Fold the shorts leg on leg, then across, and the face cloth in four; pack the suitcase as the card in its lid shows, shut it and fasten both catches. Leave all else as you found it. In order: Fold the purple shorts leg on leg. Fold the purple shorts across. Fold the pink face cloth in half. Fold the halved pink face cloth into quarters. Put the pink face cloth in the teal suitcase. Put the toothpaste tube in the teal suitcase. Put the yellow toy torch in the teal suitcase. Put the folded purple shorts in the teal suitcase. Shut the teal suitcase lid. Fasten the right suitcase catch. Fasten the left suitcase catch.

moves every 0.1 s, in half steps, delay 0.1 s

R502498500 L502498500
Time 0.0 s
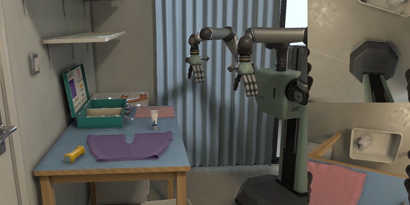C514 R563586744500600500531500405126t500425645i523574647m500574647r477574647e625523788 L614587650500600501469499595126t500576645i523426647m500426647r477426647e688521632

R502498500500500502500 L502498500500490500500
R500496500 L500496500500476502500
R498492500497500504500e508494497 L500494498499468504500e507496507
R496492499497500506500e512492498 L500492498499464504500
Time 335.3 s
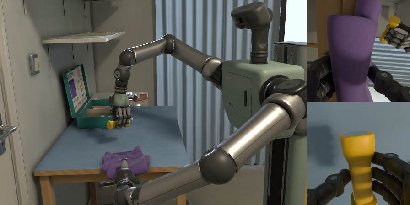C514 R456615617486599500563509423023t500481643i523522646m500522646r477523647e522528662 L468643548492504600500400504018t500520645i523484647m500484647r477473647e543597453

L502492498t500495500i500505500m500504500
L502492498t500495500i500505500m500505500r500502499
L502492498t500495500i500506500m500505500r500502499
L502492498t500494500i500506500m500506500
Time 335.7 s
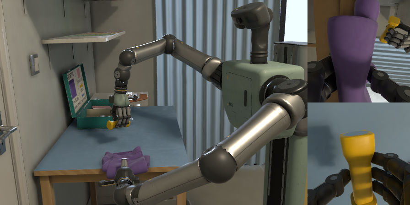C514 R456615617486599500563509423023t500481643i523522646m500522646r477523647e522528662 L468642548492505600500400505008t500515645i523489647m500489647r477470648e543596452

Lt500494499i500506499m500506499r500502499
Lt500493499i500507499m500507499r500502499
Lt500498499i500507499m500503499
Lt500495498i500503499m500505498r500502500
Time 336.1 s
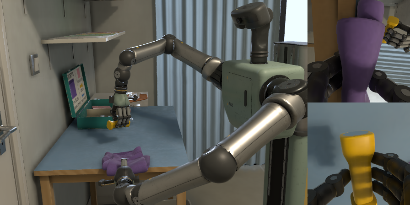C514 R456615617486599500563509423023t500481643i523522646m500522646r477523647e522528662 L468641548492505600500400505006t500514646i523495648m500490648r477470647e543595452

Lt500488495i500505497m500508497r500505499
Lt500483492i500507496m500511495r500508498
Lt500481491i500508496m500512495r500508498
Lr500505499
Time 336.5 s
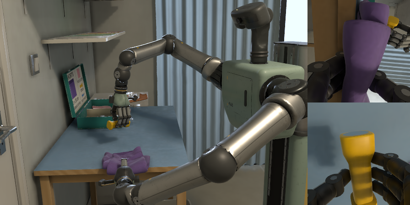C514 R456615617486599500563509423023t500481643i523522646m500522646r477523647e522528662 L468641548492505600500400505005t500512646i523496646m500490648r477476645e543596452

hold
L504496499
L504486497496500499500
L503474492492498499500
L503466492490500499500
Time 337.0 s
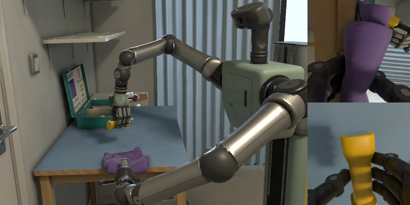C514 R456615617486599500563509423023t500481643i523522646m500522646r477523647e522528662 L468640548492506599499400506005t500512645i523496646m500489648r477480645e543594451

L504466497488500498500
L502462500486500500500
L503460504484500500500
L502458512482500500500
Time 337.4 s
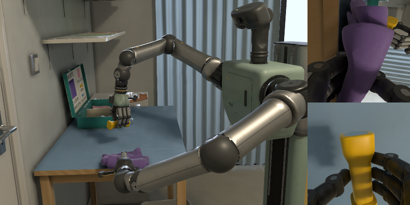C514 R456615617486599500563509423023t500481643i523522646m500522646r477523647e522528662 L468633547491515598498401515005t500511645i523496646m500489648r477480645e542584446

L502458516480502497500
L502456516480502497500
L502454516480500499500
L504452513478500499500
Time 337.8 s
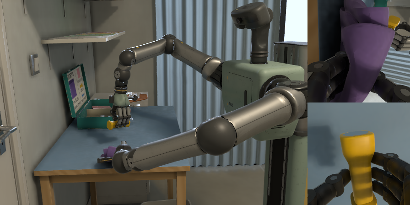C514 R456615617486599500563509423023t500481643i523522646m500522646r477523647e522528662 L468625550492529595497404529005t500511645i523496646m500489648r477480645e540571446

L505450509478500497500
L503448504480496497500e497432510
L504442503482494498500e501432508
L506442499482492498500e507432505
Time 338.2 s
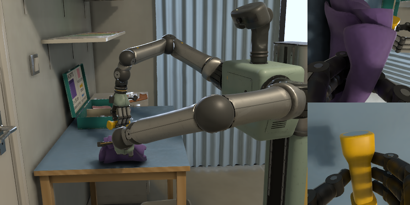C514 R456615617486599500563509423023t500481643i523522646m500522646r477523647e522528662 L469615553491544589495410544005t500511645i523496646m500488648r477479645e539556447

L508442499482488498500
L508442499482486498500
L508446499484486498500
L508456499486484498500
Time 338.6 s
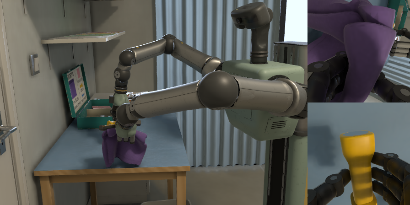C514 R456615617486599500563509423023t500481643i523522646m500522646r477523647e522528662 L470603553485556582490417555005t500510645i523496646m500488648r477479645e541542447

L508462499486482498500
L511466495486482496500
L511470491488482496500
L512474485490478497500
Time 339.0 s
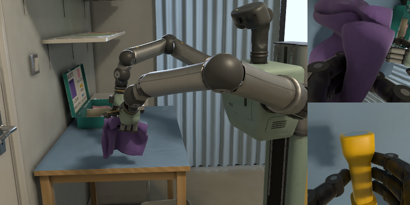C514 R456615617486599500563509423023t500481643i523522646m500522646r477523647e522528662 L471595552477564573480423561005t500510645i523496647m500488649r477479645e545532448

L513474480492476497500t500485493
L513478478494478497500
L511478475496476497500
L512484473496476497500
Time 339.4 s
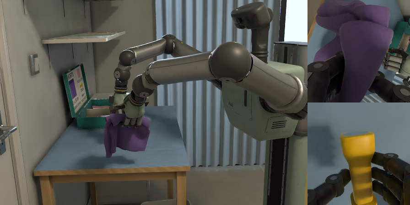C514 R456615617486599500563509423023t500481643i523522646m500522646r477523647e522528662 L473590548466570563467428561004t500510645i523496647m500488649r477479645e550524446

L512486473496476497500
L511490475498478500500
L511490475500478500500
L511494475502480500500
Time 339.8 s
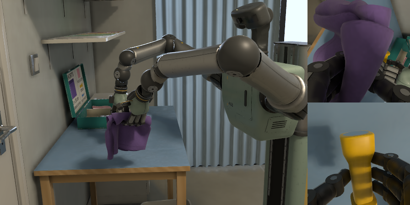C514 R456615617486599500563509423023t500481643i523522646m500522646r477523647e522528662 L474588543457571556457430557004t500510645i523496647m500487649r477479645e553522445

L511494479502482500500e513490494
L508496487
hold
hold
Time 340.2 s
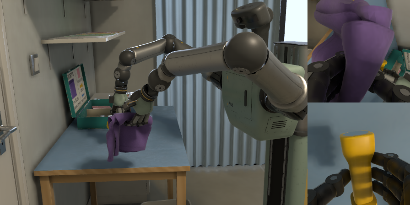C514 R456615617486599500563509423023t500481643i523522646m500522646r477523647e522528662 L476587538450571550450429550004t500510645i523496647m500487649r477479645e556520443

hold
L502498498
hold
B495498497
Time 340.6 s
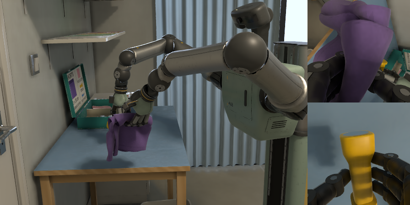C514 R456615617486599500563509423023t500481643i523522646m500522646r477523647e522528662 L475587539450571550450429550004t500510645i523496647m500487649r477479645e556520443

B484495491
B470491484
B457487477
B449484473
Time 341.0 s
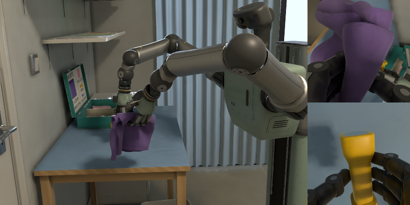C514 R465615626487599501561509421023t500481643i523522646m500522646r477523647e537528673 L482588547453571552452429552004t500510645i523496647m500487649r477479645e562520451

B445483471
L498500498500498500500 B445483470
B449484472
B458487477
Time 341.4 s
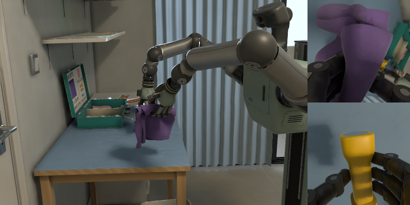C514 R491615649486599502554509416023t500481643i523522646m500522646r477523647e561528687 L502587569456571555456429556004t500510645i523496647m500487649r477479645e571520465

B471491484
B485496491
B496497497
B501492498
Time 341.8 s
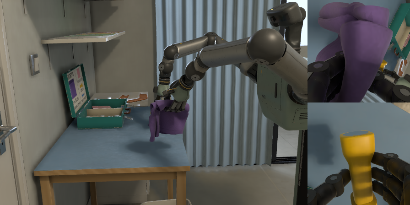C514 R508614663486599502550509414023t500481643i523522646m500522646r477523647e580528697 L515587583459571557459429558004t500510645i523496647m500487649r477479645e578520475

R502498500 B502483495
B502475492
B502467490
B502459488
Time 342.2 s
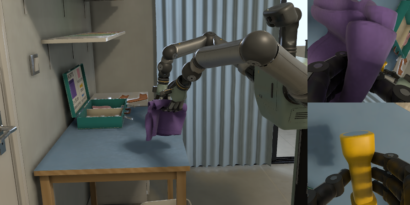C514 R508614670487599503549509413023t500481643i523522646m500522646r477523647e580528704 L513587589460571558460429558004t500510645i523496647m500487649r477479645e576520482

B502453487
B502447484
B503442482
B503438481
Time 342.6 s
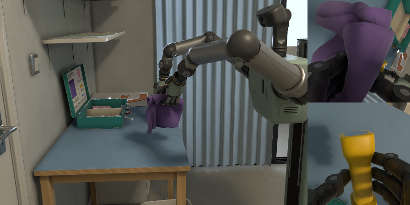C514 R509615696487599503545509411023t500481643i523522646m500522646r477523647e583528727 L511587615462571560462429559004t500510645i523496647m500487649r477479645e569520505

B503434480
B503432479
B503432479
B503430479
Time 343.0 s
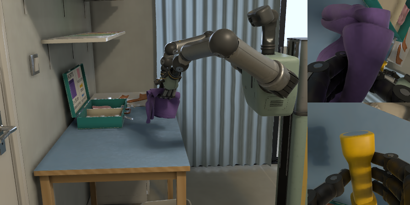C514 R513615733487599504540509409023t500481643i523522646m500522646r477523647e589528759 L510587652466571562466429562004t500510645i523496647m500487649r477479645e562520538

B503431479
B503434480
B503436480
B503439482
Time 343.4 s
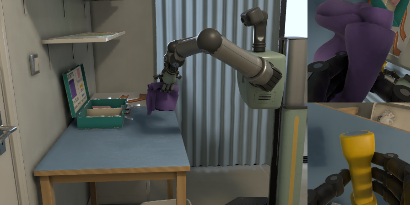C514 R520615771487599505534509406023t500481643i523522646m500522646r477523647e597528792 L512587691470571564470429564004t500510645i523496647m500487649r477479645e556520574

B503443483
B502450485
B502455486
B502463489
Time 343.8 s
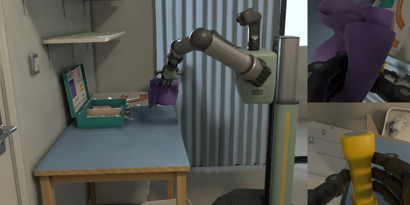C514 R527615803487599505529509405023t500481643i523522646m500522646r477523647e605528819 L515587723473571565473429565004t500510645i523496647m500487649r477479645e553520603

B502470491
B501477493
B501485495
B501493497
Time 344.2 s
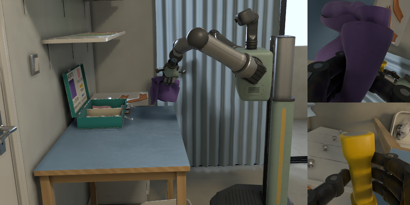C514 R532615819488599506526509404023t500481643i523522646m500522646r477523647e610528834 L518587740475571566475429566004t500510645i523496647m500487649r477479645e552520619

B505493491
B514484476
B523471460
B529461448
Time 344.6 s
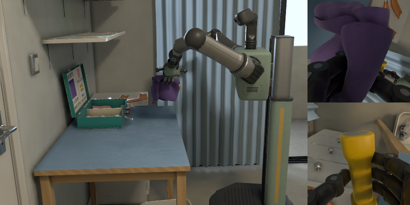C514 R535613827488599507523510403023t500481643i523522646m500522646r477523647e613528840 L518587747477570568477429566005t500510645i523496647m500487649r477479645e547520628

B531458445
B529462450
B522472461
B511485478
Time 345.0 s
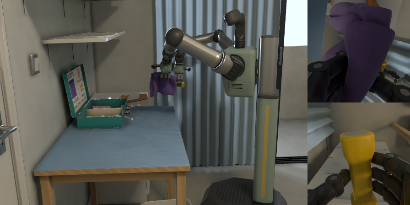C514 R546616866489599507507508401023t500481643i523522646m500522646r477523647e627528864 L517588791488571569488430570005t500510645i523496647m500487649r477479645e528520665

hold
hold
hold
hold
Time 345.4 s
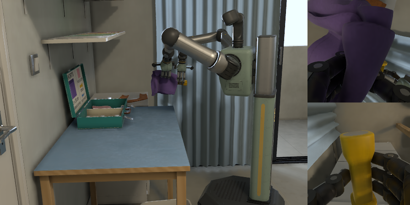C514 R551614872489599509504509400023t500481643i523522646m500522646r477523647e631527869 L519587797491571570491429570005t500510645i523496647m500487649r477479645e525520673

hold
hold
hold
hold
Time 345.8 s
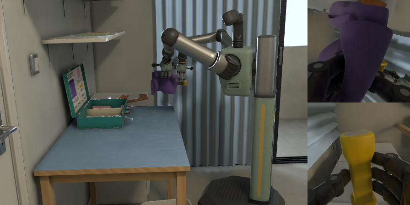C514 R551615873489599508503509400023t500481643i523522646m500522646r477523647e631528869 L519587799491571570491429570005t500510645i523496647m500487649r477479645e525520674

hold
hold
hold
hold
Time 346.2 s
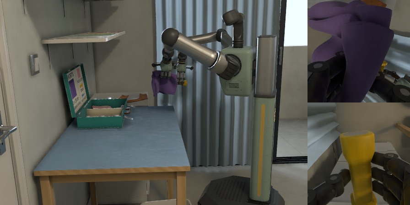C514 R551615872489599508503509400023t500481643i523522646m500522646r477523647e631528869 L519587798491571570491429570005t500510645i523496647m500487649r477479645e525520673

hold
hold
hold
hold
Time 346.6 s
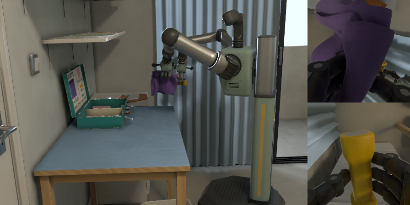C514 R551615872489599508503509400023t500481643i523522646m500522646r477523647e631528869 L519587798491571570491429570005t500510645i523496647m500487649r477479645e525520673

hold
hold
hold
hold
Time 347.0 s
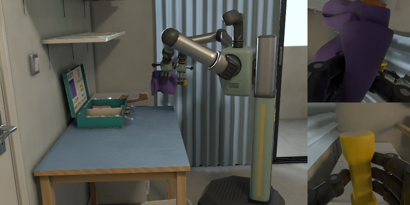C514 R551615872489599508503509400023t500481643i523522646m500522646r477523647e631528869 L519587798491571570491429570005t500510645i523496647m500487649r477479645e525520673

hold
hold
hold
hold
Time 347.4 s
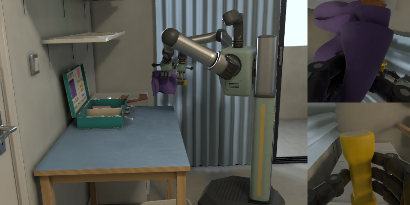C514 R551615872489599508503509400023t500481643i523522646m500522646r477523647e631528869 L519587798491571570491429570005t500510645i523496647m500487649r477479645e525520673

L494496481500494500500
L487496464502486502500
L484494453502482502500
L482494451500482502500
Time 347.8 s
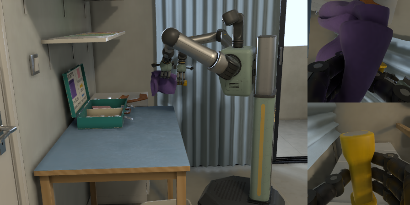C514 R551615872489599508503509400023t500481643i523522646m500522646r477523647e631528869 L516587794485570570486429569005t500510645i523496647m500487649r477479645e525520668

L479494449500480502500
L477494446500478500500
L477494444500476500500e514492468
L476494440500474502500
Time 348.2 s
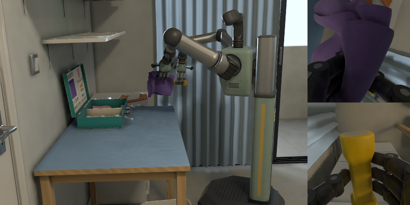C514 R551615872489599508503509400023t500481643i523522646m500522646r477523647e631528869 L511586783475570566476429566005t500510645i523496647m500487649r477479645e528519660

L476492440500474502500
L472494440500474500500
L470492437500472500500
L472494438500472500500e516494474
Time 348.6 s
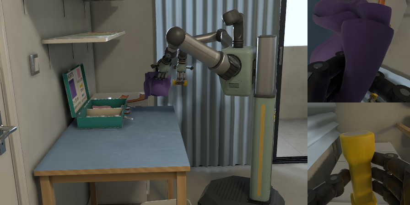C514 R551615872489599508503509400023t500481643i523522646m500522646r477523647e631528869 L505585770462570560464429560004t500510645i523496647m500487649r477479645e531519652

L472492440502472500500e517492476
L472492440502470500500e513496478
L472492440502470500500e511500481
L470492441502472498500e511502481
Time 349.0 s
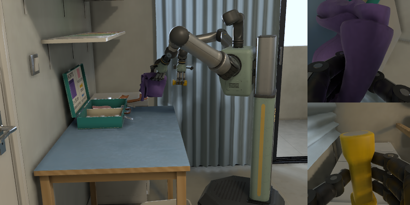C514 R551615872489599508503509400023t500481643i523522646m500522646r477523647e631528869 L498584759451569553453428551004t500509645i523496647m500487649r477479645e534518648

L469494443502472500500e510500485
L471492444502470500500
L473492446502470500500
L472492450500472500500
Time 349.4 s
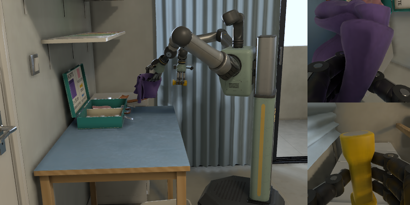C514 R551615872489599508503509400023t500481643i523522646m500522646r477523647e631528869 L490583745440569540442427537004t500509645i523496647m500487649r477479645e537518643

L472492452500474502500
L474492452499474504500
L476494454499474504500e503486508
L475494458500474502500e502486512
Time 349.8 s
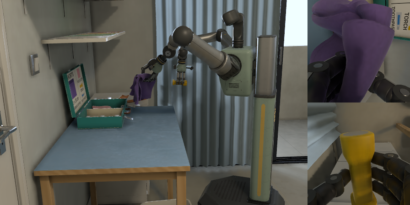C514 R551615872489599508503509400023t500481643i523522646m500522646r477523647e631528869 L484582735433568529437427526004t500509644i523496647m500487649r477479645e537518642

L477492461499476504500e500490512
L479494463499478504500e498492512
L480494465499480504500
L482496467499482504500
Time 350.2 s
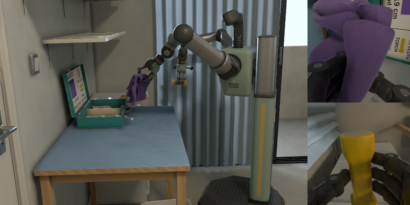C514 R551615872489599508503509400023t500481643i523522646m500522646r477523647e631528869 L479581727427567517435425515004t500509644i523496647m500487649r477479645e538515644

L484494472501484504500
L487496478501486504500
L494496485500490502500
hold
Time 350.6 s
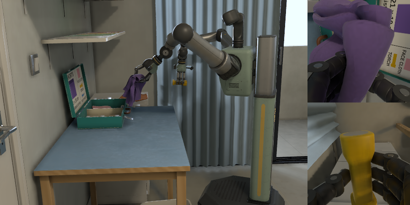C514 R551615872489599509503509400023t500481643i523522646m500522646r477523647e631528869 L475580721424565508436424507004t500509644i523496647m500487649r477479645e538515645

L502498498
L502498498500500502500
hold
hold
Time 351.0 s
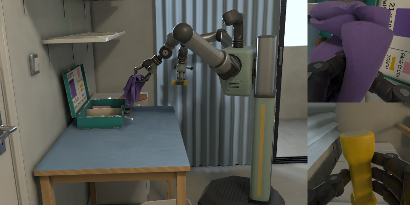C514 R551615872489599508503509400023t500481643i523522646m500522646r477523647e631528869 L474580720424564507436423506004t500509644i523496647m500487649r477479645e538514646

hold
hold
hold
hold
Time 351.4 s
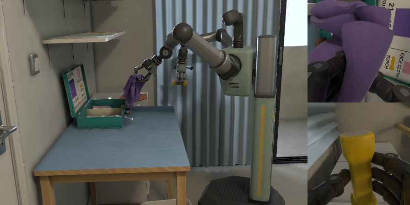C514 R551615872489599508503509400023t500481643i523522646m500522646r477523647e631528869 L474580720423564507436423506004t500509644i523496647m500487649r477479645e538514646

hold
hold
hold
hold
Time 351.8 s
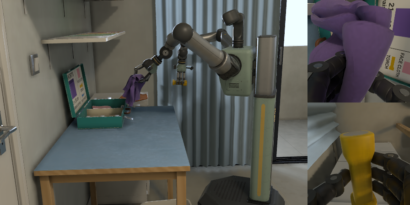C514 R551615872489599508503509400023t500481643i523522646m500522646r477523647e631528869 L474580720423564507436423506004t500509644i523496647m500487649r477479645e538514646

hold
hold
hold
hold
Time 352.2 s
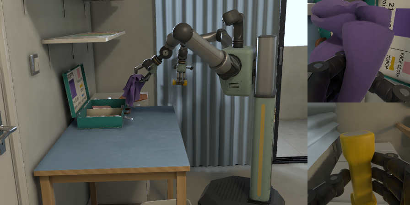C514 R551615872489599508503509400023t500481643i523522646m500522646r477523647e631528869 L474580720423564507436423506004t500509644i523496647m500487649r477479645e538514646

hold
hold
hold
hold
